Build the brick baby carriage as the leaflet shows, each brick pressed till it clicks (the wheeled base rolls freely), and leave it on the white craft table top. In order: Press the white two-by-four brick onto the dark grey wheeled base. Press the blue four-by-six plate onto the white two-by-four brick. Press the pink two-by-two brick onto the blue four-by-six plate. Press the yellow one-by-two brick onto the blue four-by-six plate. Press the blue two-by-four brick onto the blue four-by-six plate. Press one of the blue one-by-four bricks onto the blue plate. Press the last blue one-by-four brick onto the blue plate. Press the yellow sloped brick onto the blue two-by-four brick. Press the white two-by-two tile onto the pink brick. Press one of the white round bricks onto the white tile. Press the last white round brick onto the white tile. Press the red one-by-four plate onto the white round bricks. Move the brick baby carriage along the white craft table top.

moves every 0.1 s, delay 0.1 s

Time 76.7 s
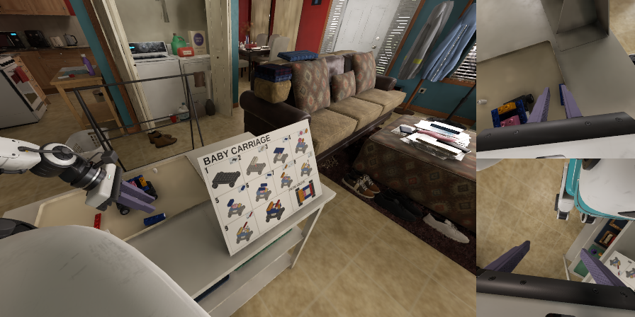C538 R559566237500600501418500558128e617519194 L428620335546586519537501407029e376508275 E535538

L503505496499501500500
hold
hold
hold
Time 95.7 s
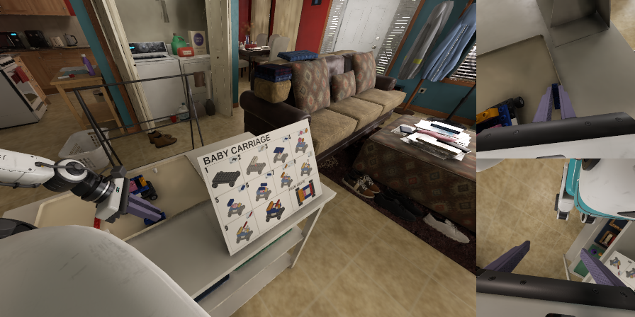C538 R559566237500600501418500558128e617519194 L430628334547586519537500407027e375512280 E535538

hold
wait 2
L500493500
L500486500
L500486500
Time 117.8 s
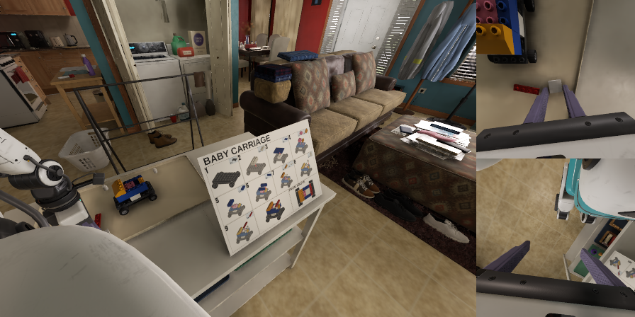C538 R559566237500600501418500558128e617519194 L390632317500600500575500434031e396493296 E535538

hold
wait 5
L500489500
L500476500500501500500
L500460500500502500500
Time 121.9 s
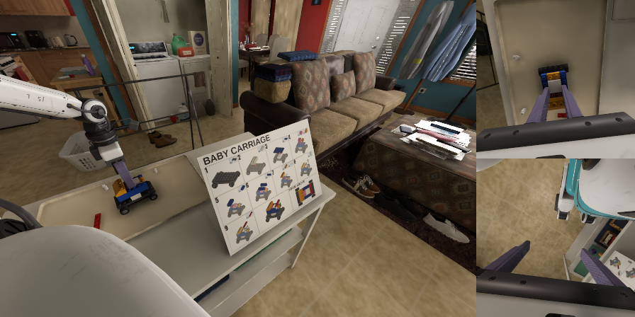C538 R559566237500600501418500558128e617519194 L402613357501600500563500422031e386504295 E535538

hold
hold
L500509500
L500515500
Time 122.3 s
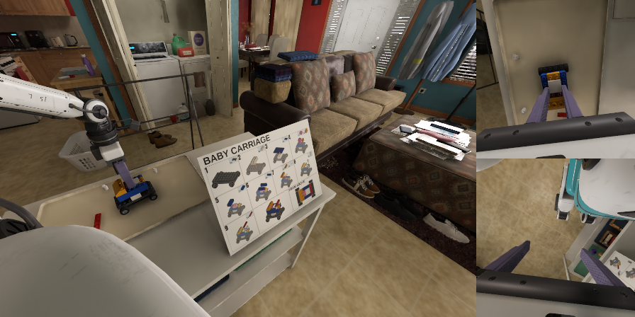C538 R559566237500600501418500558128e617519194 L402613357500600500563500422031e386504296 E535538

L499516500
L499515499
L498508499
L498502499
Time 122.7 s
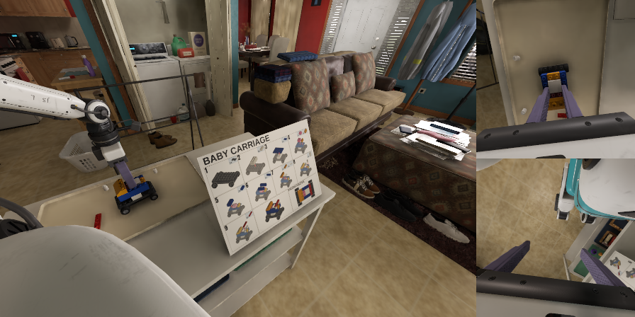C538 R559566237500600501418499558128e617519195 L402613357500600500563500422031e386505297 E535538

L499500499
hold
hold
hold
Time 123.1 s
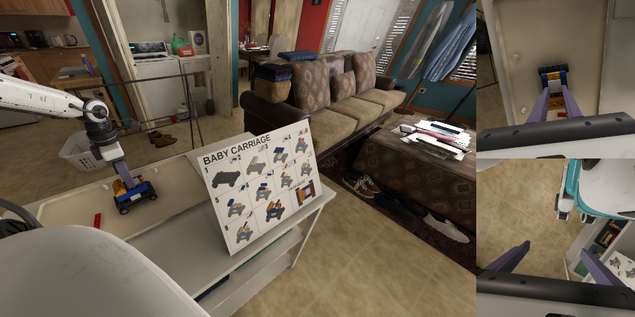C538 R559566237500600501418500558128e617519194 L402613356500600500563500422031e386504295 E535538

L500500500500500500510
L500500500500500500508
hold
hold
hold
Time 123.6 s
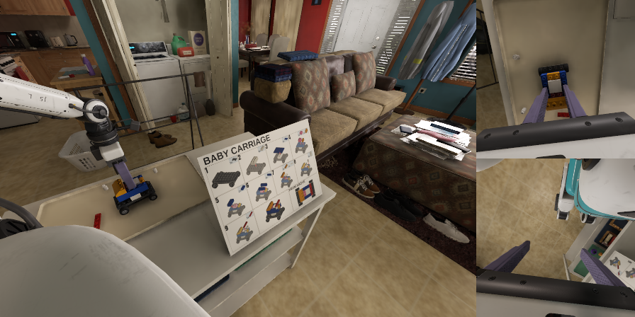C538 R559566237500600501418500558128e617519194 L402613356500600500563500422039e386504295 E535538

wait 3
L500495500
L501491500
L504493496
L508498492
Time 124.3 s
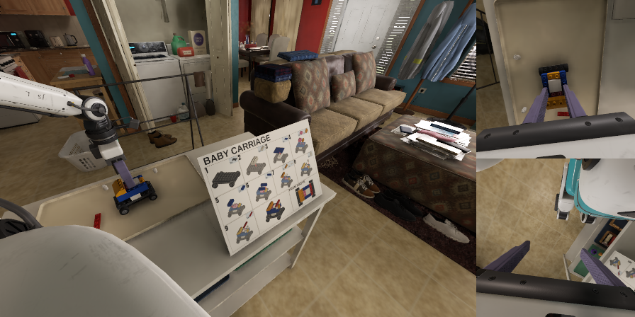C538 R559566237500600501418500558128e617519194 L402610356500600500563500422039e387503294 E535538

L510501490
L510503491
L506508494
L502513498
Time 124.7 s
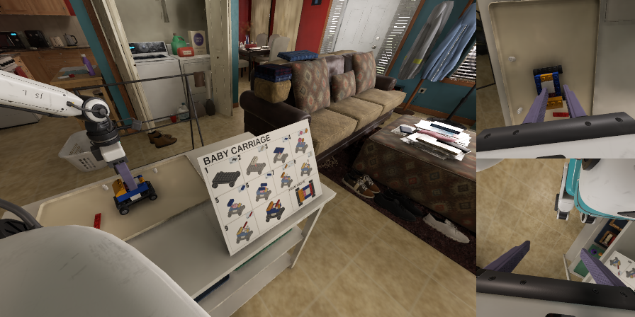C538 R559566237500600501418500558128e617519194 L406611352500600500563500422039e387501294 E535538

L500510500
hold
L499504499
L499501499
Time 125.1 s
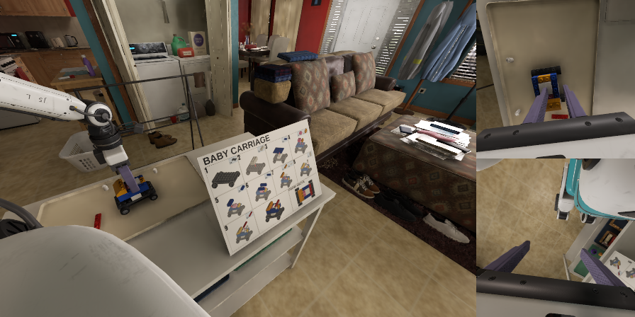C538 R559566237500600501418499558128e617519194 L406613353500600501563501422038e387501294 E535538

L499500499
hold
hold
hold
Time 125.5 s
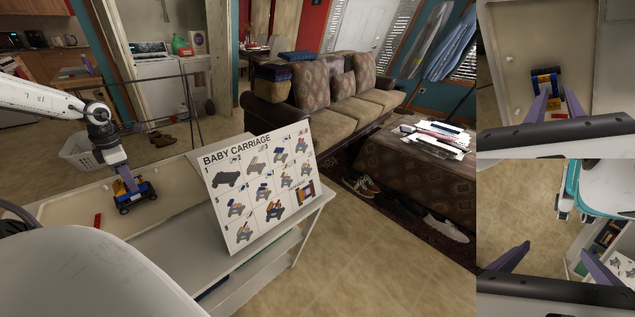C538 R559566237500600501418500558128e617519194 L406612352500600500563500422039e387501294 E535538

L500493503499498500500
L499486508499495500500
L499487520500488500500
L498493532501481500500
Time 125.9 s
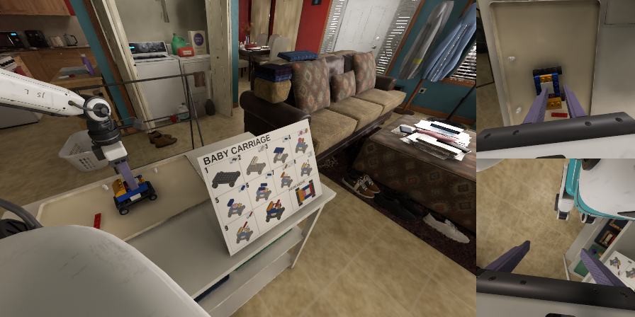C538 R559566237500600501418500558128e617519194 L406608355500600499567500426039e388501295 E535538

L497498540500477500500
L497502543500474500500
L498511542501473500500
L498518539501474500500e514525531
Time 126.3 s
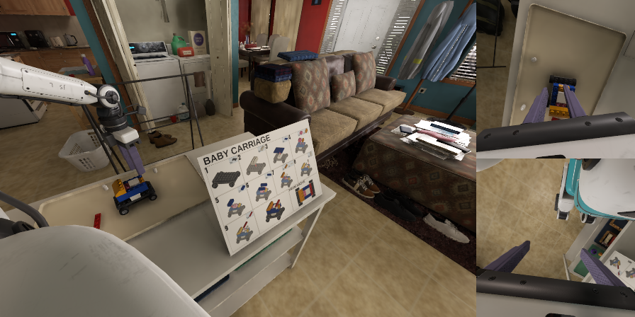C538 R559566237500600501418500558128e617519194 L405608372500600499589499454039e391511307 E535538

L497521535501476500500e516524529
L498521532501478501500e516524525
L498520527501480501500
L498519524501483500500
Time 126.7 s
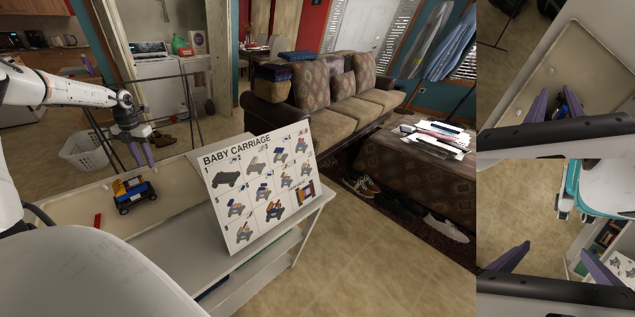C538 R559566237500600501418500558128e617519194 L404617386500600499599500489039e399521319 E535538

L499516520502488500500
L500512513501492500500
L501506507501496500500
hold
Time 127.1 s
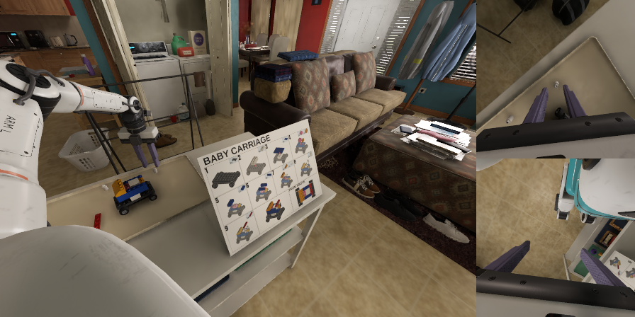C538 R559566237500600501418500558128e617519194 L404623393500600499600500505039e405526324 E535538

L500501500
hold
hold
hold
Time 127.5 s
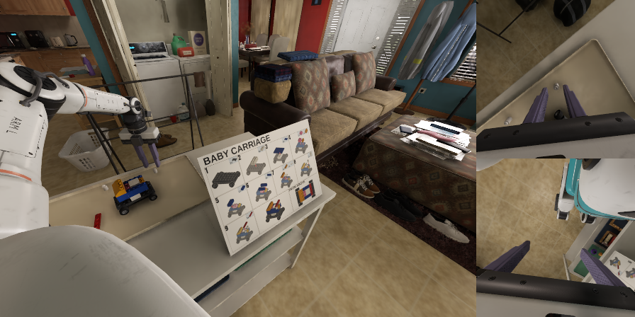C538 R559566237500600501418500558128e617519194 L404624393500600500600500506039e405526324 E535538

L500507500500500500492
L501515500
L500517500
L500514501
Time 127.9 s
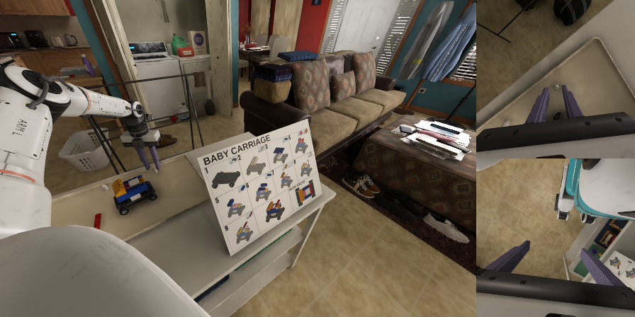C538 R559566237500600501418500558128e617519194 L404628393500600500600500506031e406528325 E535538

L500507501500500500500
L500502500
hold
hold
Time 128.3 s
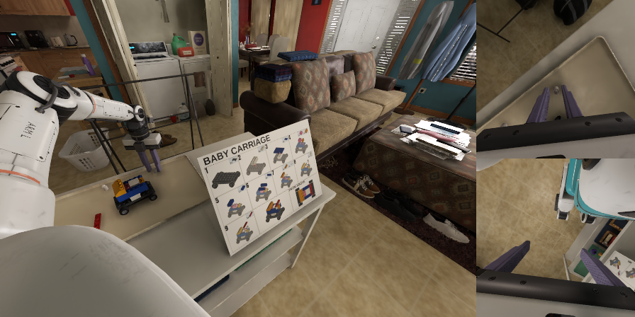C538 R559566237500600501418500558128e617519194 L404631393500600500600500506031e407530326 E535538

hold
hold
L500500500500500500469
hold
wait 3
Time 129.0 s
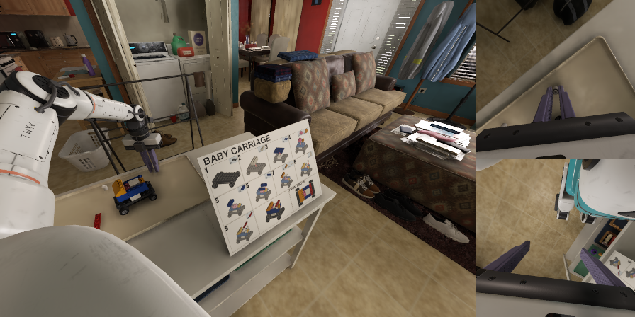C538 R559566237500600501418500558128e617519194 L404631393500600500600500506014e407530326 E535538

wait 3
L500490499500499500500
L500477497500496500500
L501463493500490500500
L501454488499485500500
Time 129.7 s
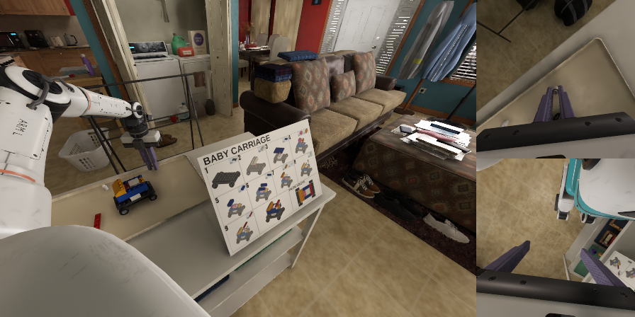C538 R559566237500600500418500558128e617519194 L404624393500600500599500511014e403524323 E535538

L501450484499481500500
L501452481499479500500
L502466469499479500500e489465472
L503483458499479500500
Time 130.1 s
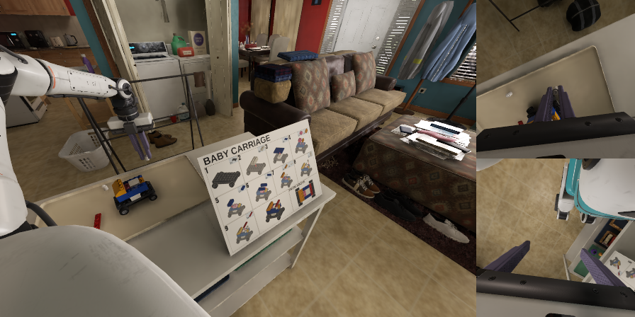C538 R559566237500600500418500558128e617519194 L404604385500600501592499538014e397510312 E535538

L503495456500481500500
L502502462499485500500
L501507474499490500500
L501508485499494500500
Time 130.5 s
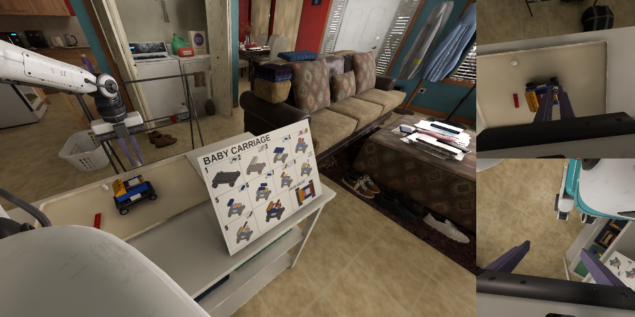C538 R559566237500600500418500558128e617519194 L405602369500600501581499559014e395500303 E535538

L501505494
hold
L501500500
hold
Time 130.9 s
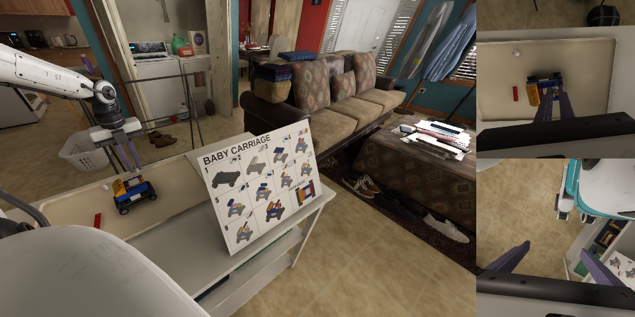C538 R559566237500600500418500558128e617519194 L406604365500600500577500563014e395499301 E535538

L499501501
L497507504497500497500
L495514506494500495500
L496515505492500494500
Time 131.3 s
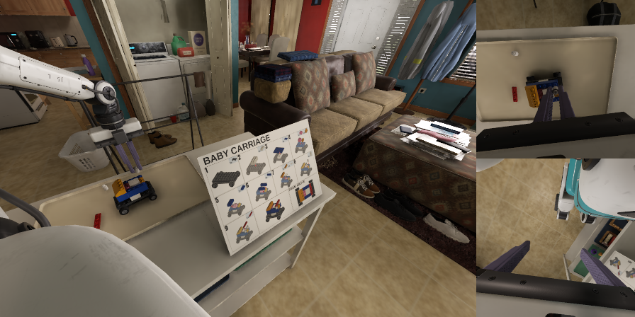C538 R559566237500600501418499558128e617519194 L405606366503600497578500563014e394501303 E535538

L498511502493500494500
L499507500
L500504500
L502502499
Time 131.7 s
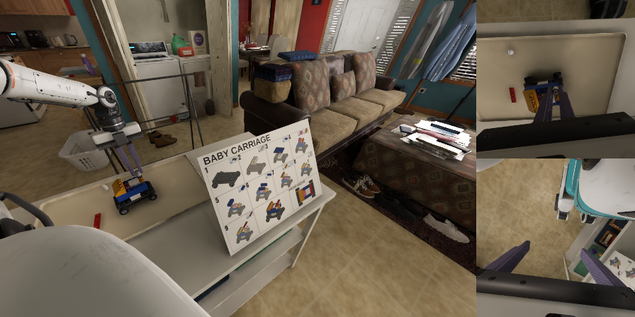C538 R559566237500600501418500558128e617519194 L404610367510599489577500563014e392510307 E535538

L502502497
L501501498503500503500
L501501498506500505500
L501501499507500506500
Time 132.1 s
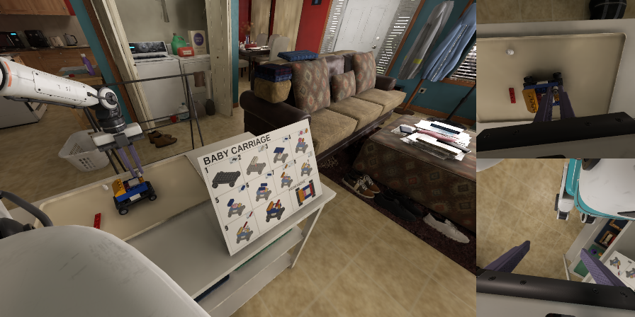C538 R559566237500600500418500558128e617519194 L405611366505600494578500563014e392507305 E535538

L500501500506500506500
L500501500504500503500
hold
L499501500500500500500
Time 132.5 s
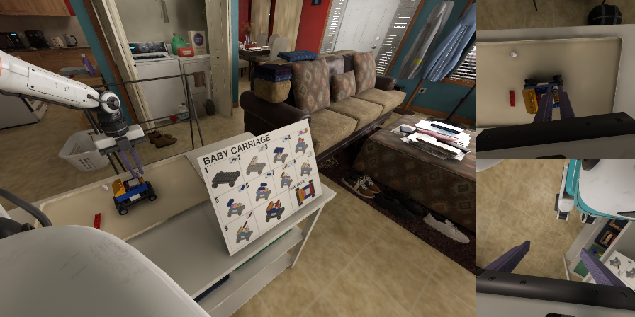C538 R559566237500600500418500558128e617519194 L405611366500600501578499563014e394502304 E535538

hold
L500501501
L500503501
L499504501
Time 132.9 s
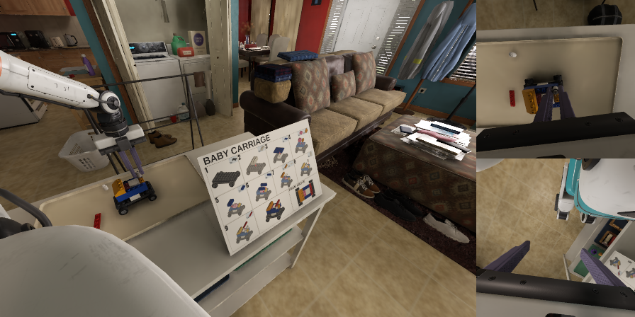C538 R559566237500600501418500558128e617519194 L405611366500600500577500563014e394503304 E535538

L499504500
hold
hold
L500503501500500500515
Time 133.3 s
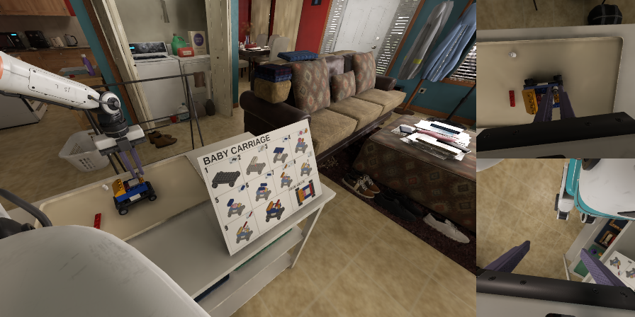C538 R559566237500600501418499558128e617519194 L405611367500600500577500563014e394503304 E535538

hold
hold
L499503500
hold
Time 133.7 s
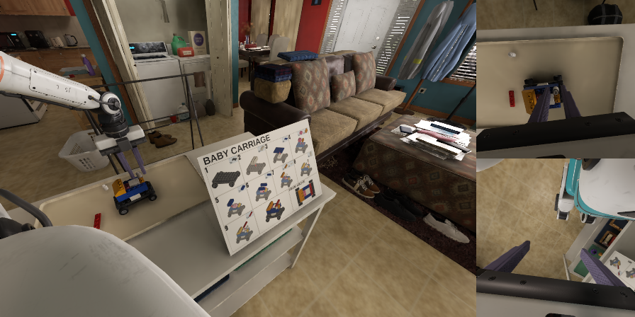C538 R559566237500600500418500558128e617519194 L405612366500600500577500563029e394503304 E535538

hold
hold
hold
L499490500
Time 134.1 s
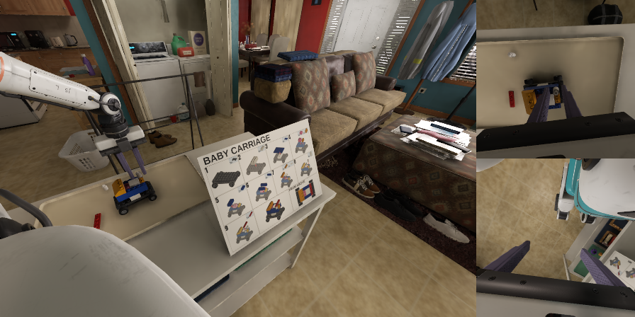C538 R559566237500600501418500558128e617519194 L405612366500600500577500563029e394503304 E535538

L496480500
L483479501500498500500
L468486501500497500500
L455502501500496500500
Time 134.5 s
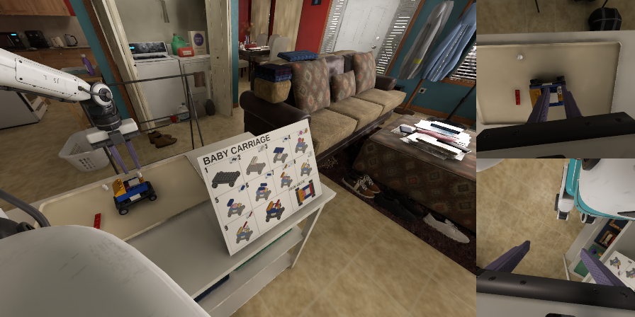C538 R559566237500600501418500558128e617519194 L397604367500600500576500565029e392501301 E535538

L448518502500495500500
L447528502500494500500
L449532501500495500500
L456530501500496501500
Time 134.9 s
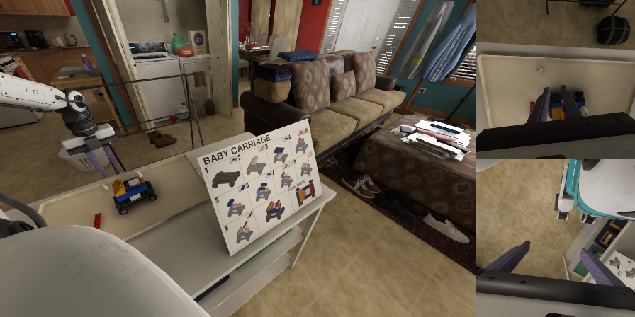C538 R559566237500600501418499558128e617519194 L378613367501600500571499570029e388508301 E535538

L465525501500496501500
L476518501
L485513501
L493506501500499501500
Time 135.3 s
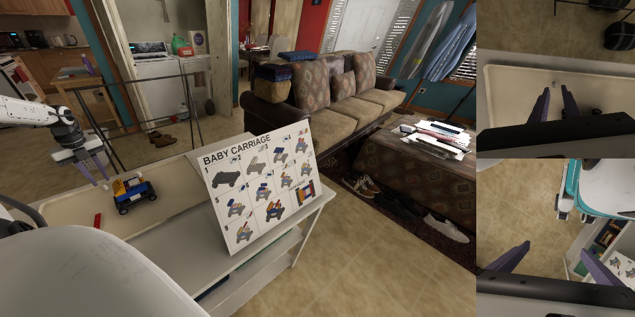C538 R559566237500600501418499558128e617519194 L364623368501600500568499573029e384520304 E535538

hold
hold
L500500500
L500502500
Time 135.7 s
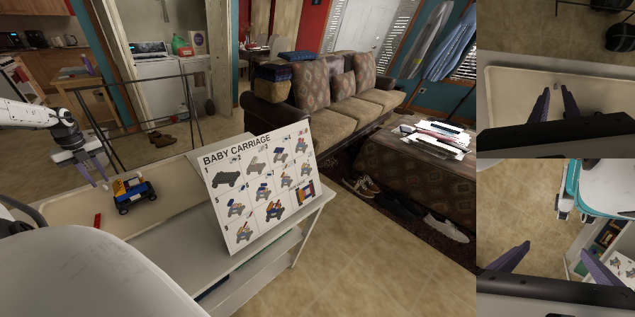C538 R559566237500600501418500558128e617519194 L363624368500600500567500574029e384522304 E535538

L501508500
L501514500501501500500
L500516500
L500514500
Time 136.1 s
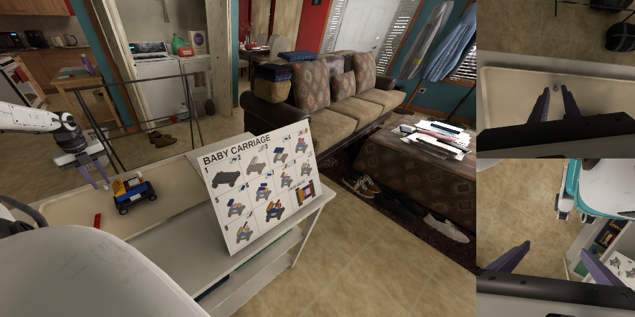C538 R559566237500600501418500558128e617519194 L364629368500600501568499573029e384525305 E535538

L500508501
hold
hold
hold
L500500499500500500471
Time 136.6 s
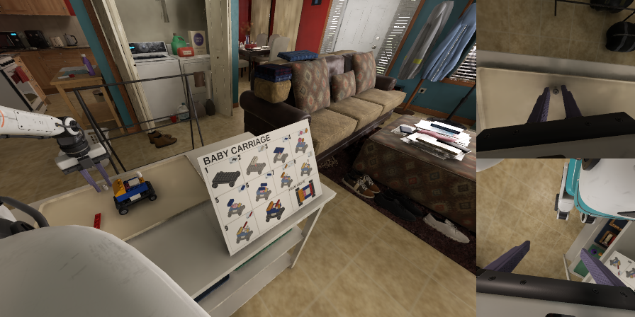C538 R559566237500600501418500558128e617519194 L364631368500600501568499573029e383526305 E535538

hold
hold
hold
hold
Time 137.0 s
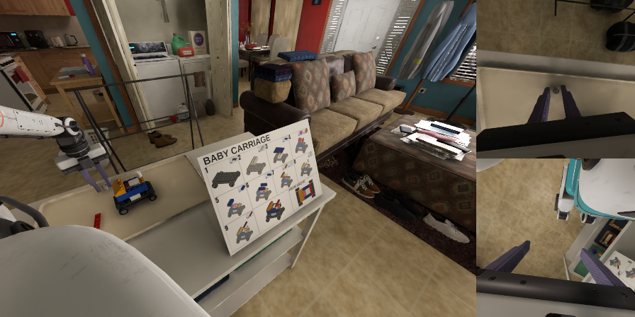C538 R559566237500600501418500558128e617519194 L364631368500600501568499573014e383526305 E535538

hold
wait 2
L502489500
L505477499500501500500
L512462497500502500500
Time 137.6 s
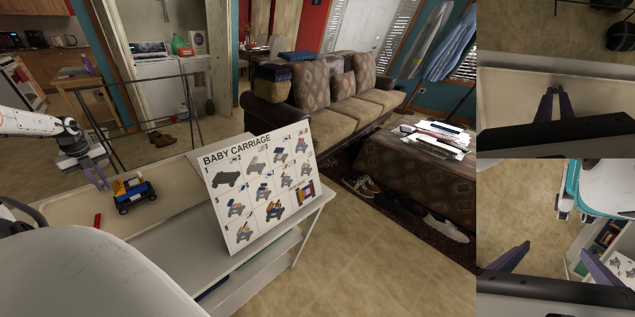C538 R559566237500600500418500558128e617519194 L364629368500600501568499573014e384524305 E535538

L521453495499503500500
L527449493499504500500
L532453491499504499500
L543468489499504499500
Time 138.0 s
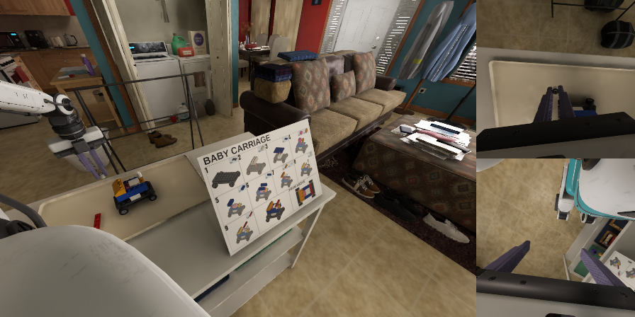C538 R559566237500600500418500558128e617519194 L372610366499600501571500570014e387509300 E535538

L553485487500504499500
L558496486500504499500
L558499486499504499500
L552502487499504499500
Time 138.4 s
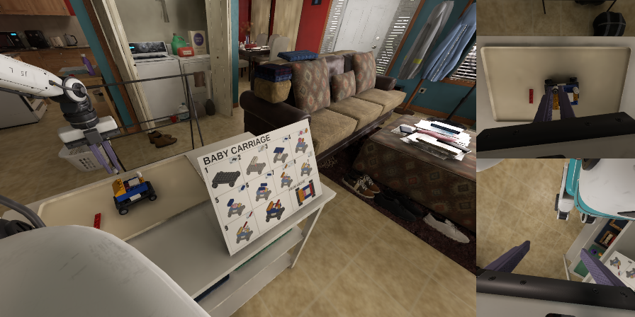C538 R559566237500600500418500558128e617519194 L393601360500600501575500566014e393495295 E535538

L543504489500503499500
L529507493500502499500
L516508497
L507506499
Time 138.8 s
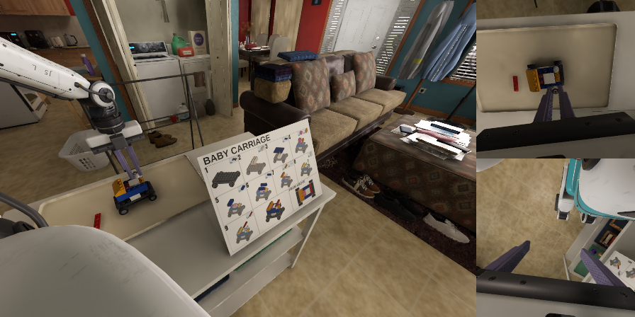C538 R559566237500600500418500558128e617519194 L412603356500600500578500562014e398491296 E535538

hold
hold
hold
L498508502504500503500
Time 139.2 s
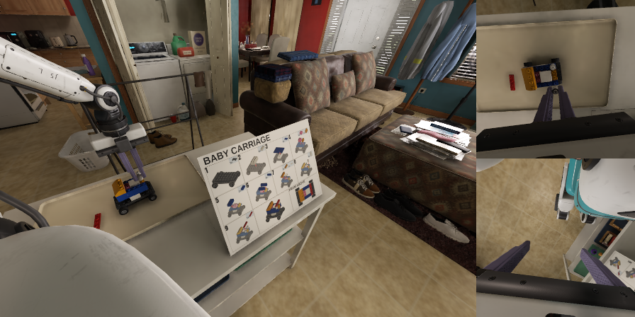C538 R559566237500600501418500558128e617519194 L413604355500600500578500562014e399491297 E535538

L497515504508500506500
L498514502509500507500
L500509500507500506500e513492504
L501506499504500503500e503499502
